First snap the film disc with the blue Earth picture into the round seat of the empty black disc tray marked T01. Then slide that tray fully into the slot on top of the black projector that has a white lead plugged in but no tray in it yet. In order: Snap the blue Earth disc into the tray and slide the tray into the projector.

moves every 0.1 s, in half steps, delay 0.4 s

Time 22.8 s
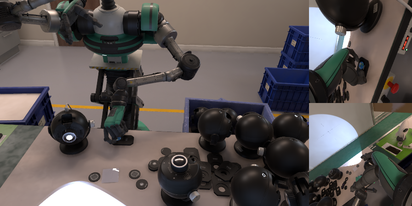C533 R441563458563557447427518434096t515488623i521606624m504606625r487607622l472604602e351561501 L469664431536590477555500584020t517477606i517428608m506455565r490459558l478459552e540614502

Lm500501507l500501504
Lm500500505r500500502l501502505
L500498500r500500502l501502503
L500496500r500500502l500501503
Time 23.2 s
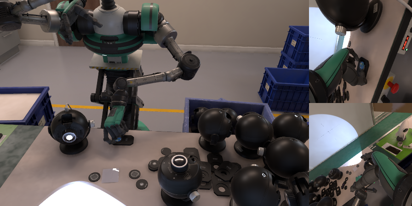C533 R441563458563557447427518434096t515488623i521606624m504606625r487607622l472604602e351561501 L469664431536590477555500584024t517480606i517425608m506456567r491459560l478459553e540614502

L500494500m500500501r500500502
L500494500r500500502l500500501
Lr500500502
hold
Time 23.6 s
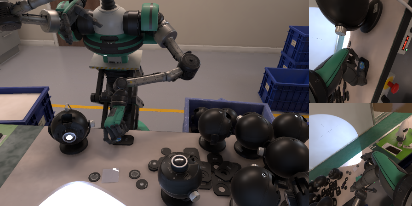C533 R441563458563557447427518434096t515488623i521606624m504606625r487607622l472604602e351561501 L469664431536590477555500584025t517481606i517425608m506456573r491460563l479461558e540614502

hold
L500500500504492512500t500495500i500506500
L500502500508484526500t501490500i501510500e512500507
L503502499510480534500t500498499i500502499
L505502499510480534500t499503500i500501500
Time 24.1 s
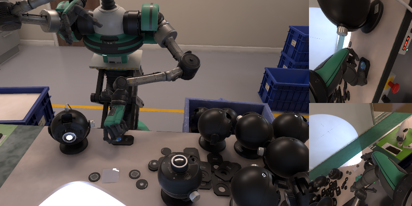C533 R441563458563557447427518434096t515488623i521606624m504606625r487607622l472604602e351561501 L469663431536590477555500584025t517481606i517425608m506456574r491460566l479461559e540614501

L505500499510480534500t499500500i501503500
L503502499509482531500t500498501i500504501
L500502500506488520500t501496500i500503500
L500506500t501497500i500501500
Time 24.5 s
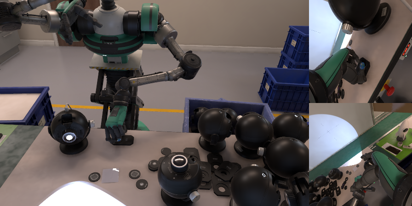C533 R441563458563557447427518434096t515488623i521606624m504606625r487607622l472604602e351562501 L468664431524596484546504588015t517474606i517432607m506456574r491460566l479461559e542614503

L497504501t501497499i501504499m500500499r500500499
L496504502t500494498i501507497m500500497r500500497l500500497
L495502504t501492497i502509496m500500497l501500497
L495502504t500500501i499497501m500500502r499500501l500500501
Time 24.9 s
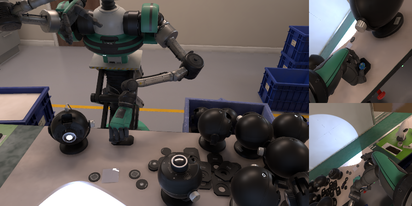C533 R441563458563557447427518434096t515488623i521606624m504606625r487607622l472604602e351562501 L468664431505600492534506594014t517474607i517434608m506457574r491460566l479461559e545616506

Lm500500502l500500502
Lm500500502r500500502
Lr500500501l500500501
L500502500t500503501
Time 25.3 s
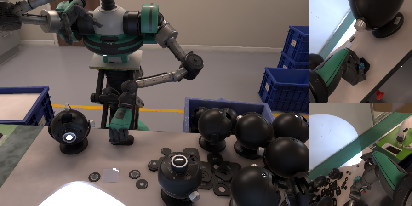C533 R441563458563557447427518434096t515488623i521606624m504606625r487607622l472604602e351562501 L468665431505600492534506594004t518468605i519441605m506457571r491460563l479461557e545616506

hold
L500506500
L500510500t500503502
hold
L500512500
Li500499501
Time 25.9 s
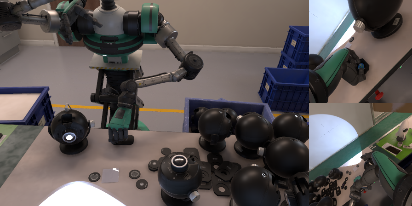C533 R441563458563557447427518434096t515488623i521606624m504606625r487607622l472604602e351562501 L467665431505600492534506594009t517470605i518436607m506457574r490460566l478461560e544616506

hold
Lt501503503
hold
L502508501t501507503i499495501
L502496501501496505500t500512504i498488501
L504482500504492512500t498520504i497481501
L515482502506488520500t498522506i498483505
L525486501508484526500t498512504i499493505
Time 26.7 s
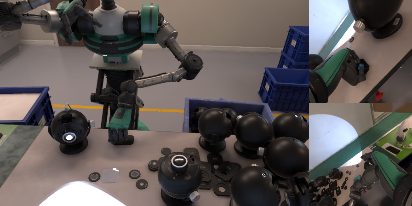C533 R441563458563557446427518434096t515488623i521606624m504606625r487607622l472604602e351562501 L467665431505600492534506594010t517471605i518435607m506457574r490460566l478461560e544616506

L529494501508482530500t499501502i500500503
L529496501509482531500t500495500i500503501
L531498500509482531500e532488529
L531498500510482530500
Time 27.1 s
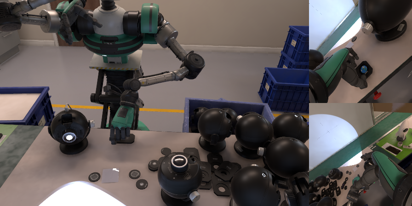C533 R441563458563557447427518434096t515488623i521606624m504606625r487607622l472604602e351562501 L469663431495600495527506596041t516492612i515415612m506457574r490460566l478461560e546616507

L531498502510480530500
L528498503509482528500
L518498501505488519500
L507500500
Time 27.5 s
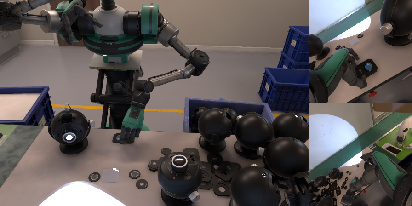C533 R441563458563557447427518434096t515488623i521606624m504606625r487607622l472604602e351562501 L474662432473596500513504599037t515489612i515418613m506457574r490460566l478461560e553615514

hold
hold
L502504508
L503510514500502500500
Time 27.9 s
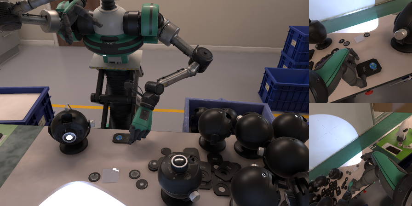C533 R441563458563557447427518434096t515488623i521606624m504606625r487607622l472604602e351562501 L478661432457590501502500600037t515489612i515418614m506457574r490460566l478461560e557613519

L502516513
L500516507
L501512503
hold
hold
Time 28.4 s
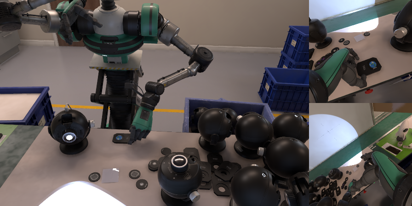C533 R441563458563557447427518434096t515488623i521606624m504606625r487607622l472604602e351562501 L479662433458591501502500600037t515489612i515418614m506457574r490460566l478461560e558613520

Lt500497496i500502496
L499504502t501495494i501505494
Lt501495495
Lt499498502i500503501
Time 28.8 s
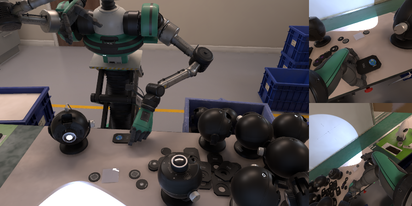C533 R441563458563557447427518434096t515488623i521606624m504606625r487607622l472604602e351562501 L479665434457590501503500600036t515489612i515418613m506457574r490460566l478461560e558613521

Lt499498503i500504502m500500499r500500498l501500499
Lt500495499i501507498m500500497l501500498
R497498501 L500502500500500496500i501505497r500500497l501500497
R481490500 L497492501500500484500m500500498r500499498
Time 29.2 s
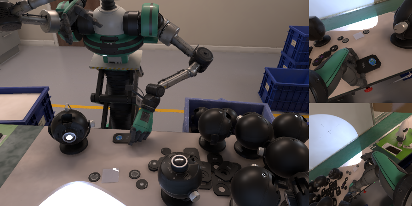C533 R441563458563557447427518434096t515488623i521606624m504606625r487607622l472604602e351562501 L479665434458591501503500600031t516485608i516421609m506457574r490460566l478461560e558614521

R461480502 L496478500500500469500l500499499
R451476503 L496470500499500462500t500494499i501506498m500500499r500499499l500499499
R450476505 L496472500500500458500t500493499i501507498m500500498
R451476503 L497476501500500458500
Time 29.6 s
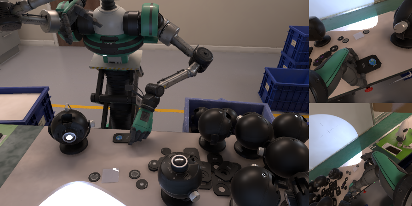C533 R440563458563557447427518434096t515488623i521606624m504606625r487607622l472604602e351562501 L479665434460592501503500600031t516486608i516421608m506457571r490460563l479461557e558614521

R454476503e464500532 L497476501500500458500t500491498i501508498r500500499l500500499
R454476503 L499476502500500461500
R456476504 L500476500500500461500t500490498i501510497m500500499r500500498l500500499
R471486501 L502480501501500459500
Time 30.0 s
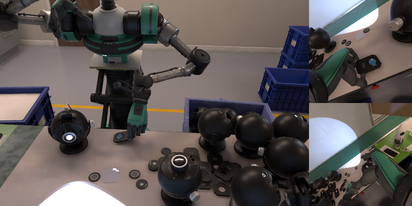C533 R430558459563557447427518434096t515488623i521606624m504606625r487607622l472604602e344563506 L479660434486599501502499600031t516485608i516421608m506457569r490459562l479460556e554614514

L500482500500500458500t500488498i502511497m500499498l501500499
L500482500500500458500
L498478499499504462500t500487497i502512496r500499499e463484464
L491460499495514469500e482476473
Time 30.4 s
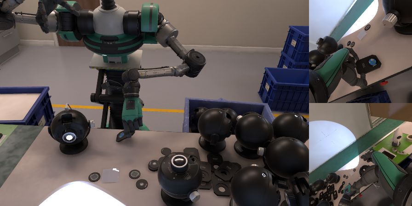C533 R421553460563557447427518434096t515488623i521606624m504606625r487607622l472604602e337563512 L480655434514599501502499600031t516485608i516421608m507457568r490459561l478460555e547613506

R499498502 L485442498490526478500t500486496i501514496m500500499r500499498l500499499
L479432499487534483500
L476430497487536483500t501484496i502515495m500500498l500499499
L470430496489536484500
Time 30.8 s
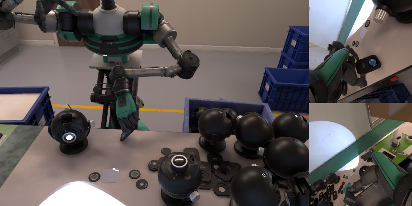C533 R421553459563557447427518434096t515488623i521606624m504606625r487607622l472604602e337564513 L481651434541591500504499600032t516485609i516421608m506456567r490459560l479460554e539611498

L464430494489534484500
L460434492488534486500t501483495i503517494m500500499r499499499l500500499
L457440490488534486500e490468485
L455442489488534486500t500481495i503518494r500499499l500500499
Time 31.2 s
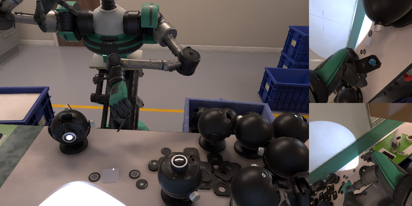C533 R421553459563557447427518434096t515488623i521606624m504606625r487607622l472604602e337564513 L476636433551584481528506596032t516485609i516421608m507456565r490458558l478459553e538606495

L451440489487534483500
L446444489487536483500
L444448485488536486500
L444456485488534486500t501481494i503519493m500499499r500500499l500500499
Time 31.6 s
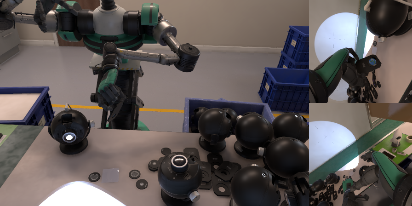C533 R421553459563557447427518434096t515488623i521606624m504606625r487607622l472604602e337563513 L468623430553575461551509586031t517485609i516421608m507456564r490457557l478459552e537600492

L442464484488534486500
L436472482488534486500
L428482480488536486500e472482485
L425494478486536485500
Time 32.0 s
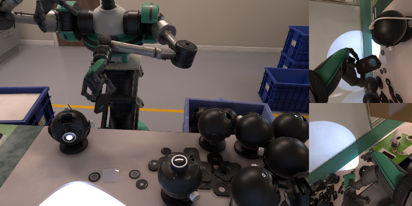C533 R420553459563557447427518434096t515488623i521606624m504606625r487607622l472604602e337563513 L456611426549565441572509569031t516485609i516421609m507455564r490457557l478458552e533594489

L426504476486536485500
L424510475488534486500
L429512478489532487500
L454508487492522490500
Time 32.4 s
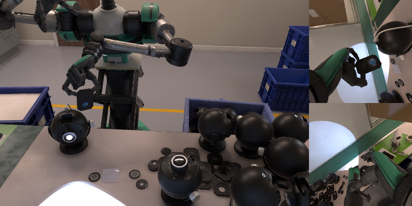C533 R421553459563557447427518434096t515488623i521606624m504606625r487607622l472604602e337563513 L442605422539554425587505549032t516484609i517421609m507455563r490457556l478459551e527591486

hold
L500502500
hold
hold
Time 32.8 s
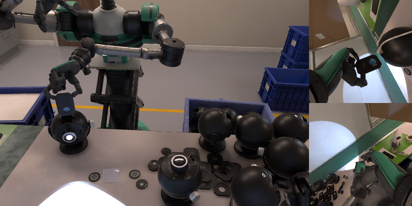C533 R420553459563557447427518434096t515488623i521606624m504606625r487607622l472604602e337563513 L426607417526543414596498527032t516484609i517421609m507455563r490457556l478459551e520590483

L503506502497500501500
L507514504495500501500
L507516504
L503510502
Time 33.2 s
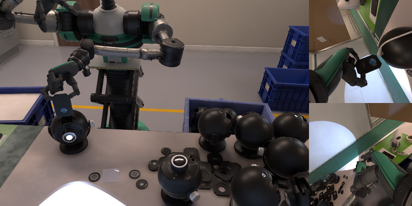C533 R421553459563557447427518434096t515488623i521606624m504606625r487607622l472604602e337563513 L426607416524542413597497526032t516484609i517421609m507455563r490457556l478459551e519590483

L499506502500498500500
L497504505
L497504505
L501504503
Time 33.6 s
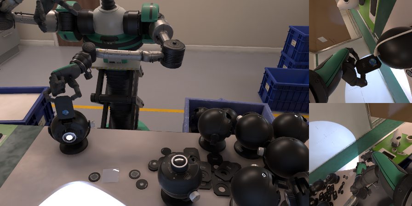C533 R421553459563557447427518434096t515488623i521606624m504606625r487607622l472604602e337563513 L427610417524540412597498525032t516484609i517421609m507455563r490457556l478459551e520592484

L502506501
L500506500
hold
hold
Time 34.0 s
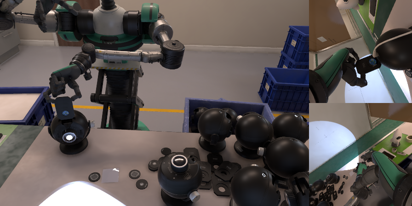C533 R420553459563557447427518434096t515488623i521606624m504606625r487607622l472604602e337563513 L426611418525540412596498526032t516484609i517421609m507455563r490457556l478459551e520593484

L500500500
Lt502481494i502519494
hold
L500508500e503496499
L501518498
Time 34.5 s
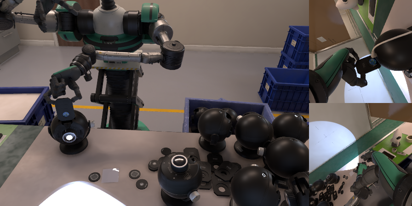C533 R420553459563557447427518434096t515488623i521606624m504606625r487607622l472604602e337563513 L426612417525540412596498526032t516484609i517421609m507455563r490457556l478459551e520593484

L501528498
L501536498
L501544498
L500546500
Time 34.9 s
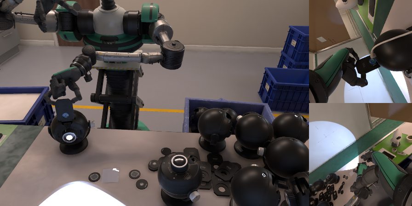C533 R421553459563557447427518434096t515488623i521606624m504606625r487607622l472604602e337564513 L426613417525540412597498526032t518484609i517421609m507455563r490457556l478459551e520593484

L500538500
L500528500
L500516500
hold
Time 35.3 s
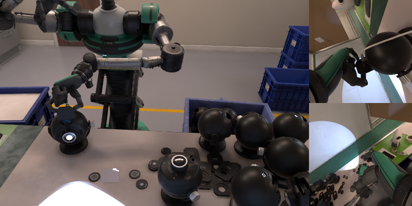C533 R421553459563557447427518434096t515488623i521606624m504606625r487607622l472604602e337564513 L427621417525541412597498526032t518484609i517421609m507455563r490457556l478459551e520597484

hold
hold
Lt500490497i501510497
Lt500501500i500501500
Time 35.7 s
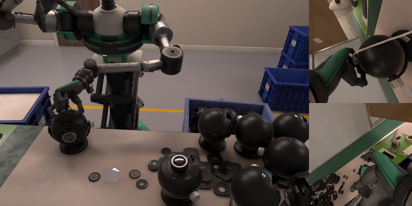C533 R421553459563557447427518434096t515488623i521606624m504606625r487607622l472604602e337564513 L426626417525540412597498526032t517484609i517421609m507455563r490457556l478459551e520600485

Lt500501502i500499502
Li500498503
Lt500503504i500497505
Lt500503504i500497504
Li500498503
hold
L503494499506500501500t499501500i499500500m500501504r500501502l500501501
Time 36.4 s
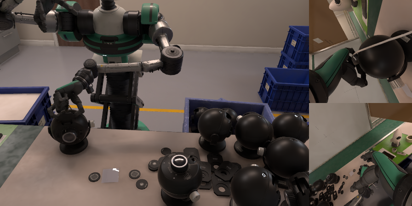C533 R420553459563557447427518434096t515488623i521606624m504606625r487607622l472604602e337564513 L426626417525540412597498526033t517485610i517420611m507455563r490457556l478459551e520600485

L505482499517500506500m500500506r500500504l501502505
L514476499526500507500t498501500m500500506r500501504l500501504
L528478503530500509500m500500505r500503504l501501503e527468502
L536488503530500509500m500501504r500502504l500500502
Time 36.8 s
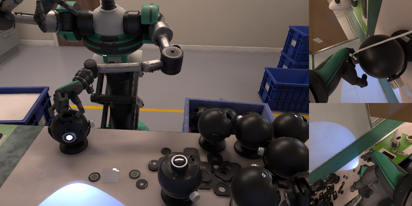C533 R421553459563557447427518434096t515488623i521606624m504606625r487607622l472604602e337564513 L427626417525540412597498526038t517488614i516416615m507455563r490457556l478459551e520600485

L529500501530500509500m500501504r500502503
L517512503525502506500r500500502l500500502
L508512502r500500502
L502510504l501500502
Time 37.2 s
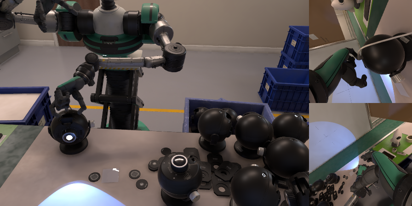C533 R420553459563557447427518434096t515488623i521606624m504606625r487607622l472604602e337563513 L430624417523555420597498526038t516489614i516416615m507455570r490459561l478460555e523596485

L500506504r500500502
L499504502
Ll500500501
hold
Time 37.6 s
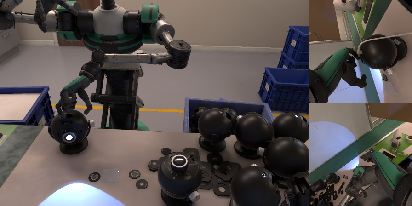C533 R421553459563557447427518434096t515488623i521606624m504606625r487607622l472604602e337563513 L434625418520568429597498525038t515489614i516416615m507456574r490460564l478461557e527594486

hold
L501486498i500500501
L503468495
L509452501
L513444513
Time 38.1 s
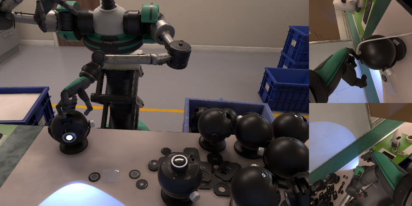C533 R421553459563557447427518434096t515488623i521606624m504606625r487607622l472604602e337563513 L434626418519568429597499525038t515489614i515417615m507456574r490460566l479461559e527594486

L517436526
L522432534e525464506
L524430538
L524434538
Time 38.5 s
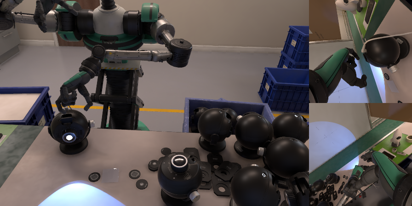C533 R420553459563557447427518434096t515488623i521606624m504606625r487607622l472604602e337563513 L435619418520568429597498525038t515489614i515417616m507456574r490460566l479461559e527592486

L513456524
hold
L500498500
hold
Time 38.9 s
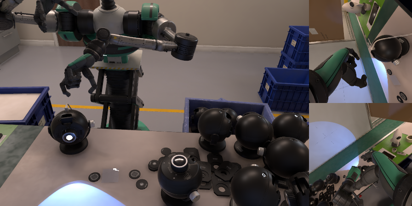C533 R421553459563557447427518434096t515488623i521606624m504606625r487607622l472604602e337564513 L439605425519568429597499525038t515489614i515417616m507456574r490460566l479461559e532585487

hold
hold
hold
hold
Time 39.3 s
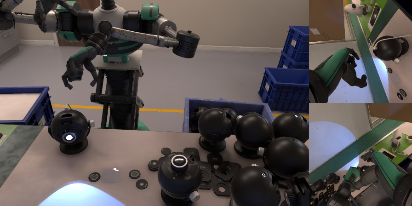C533 R420553459563557447427518434096t515488623i521606624m504606625r487607622l472604602e337563513 L440601427520568429597499525038t515489614i515417616m507456574r490460566l479461559e534583488

hold
hold
hold
hold
